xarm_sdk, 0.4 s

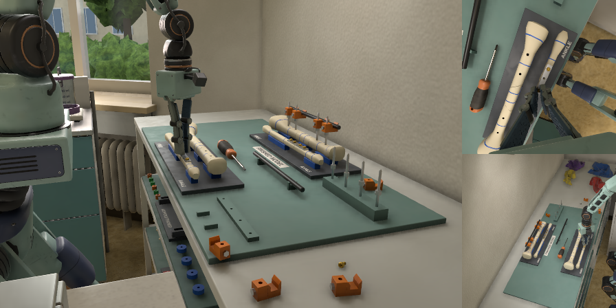R 348 120 78, 1 0 -100, -80 -60 -1, 8. Base. Camera 130 -842 357, 32 90 -29, 94 -34 0
arm.set_servo_cartesian([347.7, 120.5, 77.9, -179.7, -0.4, -53.3])
arm.set_gripper_position(50)
base.move(0.0, 0.0, 0.0)

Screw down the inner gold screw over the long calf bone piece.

arm.set_servo_cartesian([347.3, 120.5, 78.1, -180.0, 0.0, -90.9])
arm.set_gripper_position(47)
base.move(-0.1, 0.1, 0.0)
